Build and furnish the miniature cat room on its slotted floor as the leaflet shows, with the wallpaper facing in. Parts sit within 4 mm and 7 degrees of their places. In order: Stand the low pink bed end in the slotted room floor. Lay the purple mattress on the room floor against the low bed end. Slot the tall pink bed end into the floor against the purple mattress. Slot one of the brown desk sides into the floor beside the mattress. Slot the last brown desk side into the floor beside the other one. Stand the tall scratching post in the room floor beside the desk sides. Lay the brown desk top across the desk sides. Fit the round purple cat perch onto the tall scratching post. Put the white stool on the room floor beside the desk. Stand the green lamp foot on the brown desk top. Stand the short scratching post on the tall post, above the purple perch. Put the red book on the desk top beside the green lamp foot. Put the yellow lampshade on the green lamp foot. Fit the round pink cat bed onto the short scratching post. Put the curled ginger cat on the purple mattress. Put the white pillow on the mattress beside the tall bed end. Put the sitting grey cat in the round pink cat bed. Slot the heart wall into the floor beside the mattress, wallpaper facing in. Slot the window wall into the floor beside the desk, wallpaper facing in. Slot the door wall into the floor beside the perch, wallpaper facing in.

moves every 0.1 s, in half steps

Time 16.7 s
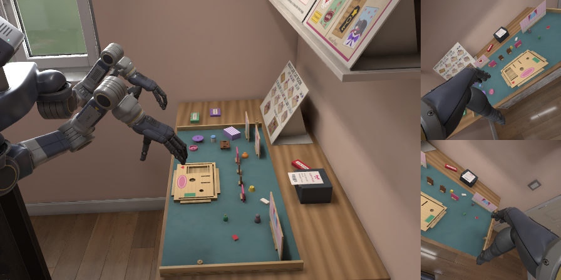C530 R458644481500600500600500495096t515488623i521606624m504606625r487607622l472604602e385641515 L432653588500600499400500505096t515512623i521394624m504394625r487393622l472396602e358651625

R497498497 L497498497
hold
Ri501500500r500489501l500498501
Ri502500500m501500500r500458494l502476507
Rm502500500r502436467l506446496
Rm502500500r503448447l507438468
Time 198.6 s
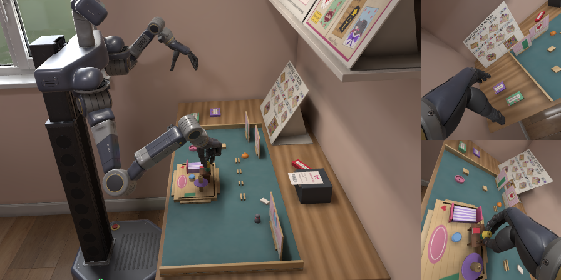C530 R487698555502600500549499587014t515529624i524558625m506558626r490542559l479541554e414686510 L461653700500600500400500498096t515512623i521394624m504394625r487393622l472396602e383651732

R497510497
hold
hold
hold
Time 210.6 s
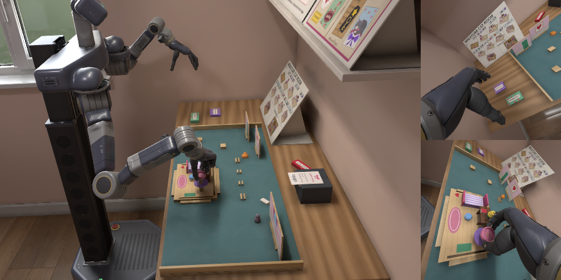C530 R481699538496600501548501588036t515520625i524571625m506571625r490541559l478541553e407685506 L461653700500600500400500498096t515512623i521394624m504394625r487393622l472396602e383651732

Rt500498500i500503500m500502500
Rt500497500i500504500m500504500
Rt500496500i500505500m500505500
Ri500506500m500506500r500500502l500500502
Ri500504500r500499505
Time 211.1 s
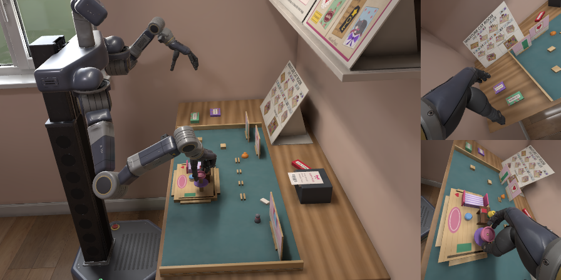C530 R481699538496600501548501588045t515516625i524576625m506576625r490541560l478541554e407685506 L461653700500600500400500498096t515512623i521394624m504394625r487393622l472396602e383651732

Rl501498503
Rr500499504l501498503
R499496499r500500502l501498503
R499486499r500500502l500500502
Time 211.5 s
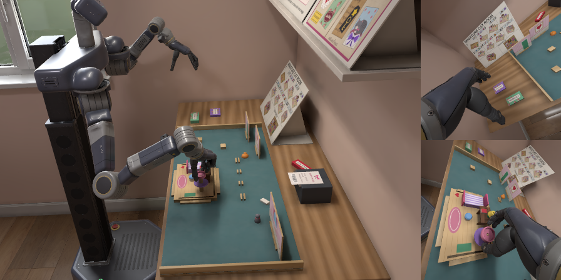C530 R481699538496600501548501588048t515516625i524578625m506578626r490540565l479539558e408685506 L461653700500600500400500498096t515512623i521394624m504394625r487393622l472396602e383651732

R499474499l500500502
R499466499
R497466500
R499480501
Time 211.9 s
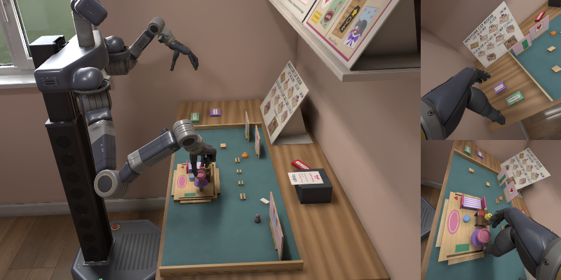C530 R481693538496600501548501588048t515516625i524578625m506578626r490540566l479539559e410683504 L461653700500600500400500498096t515512623i521394624m504394625r487393622l472396602e383651732

hold
hold
hold
Rt500499500i500502500m500499499
Rt500493501i498508501m499489495
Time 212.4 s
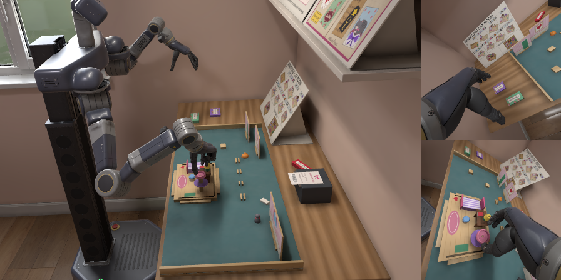C530 R481692538496600501548501588048t515515625i524579626m506578625r490540566l479539559e410682504 L461653700500600500400500498096t515512623i521394624m504394625r487393622l472396602e383651732

Rt500484501i495518501m499474480
R497498500t500477499i493520499m499468461
Rt500479498i494519497m500478457
Ri498511497
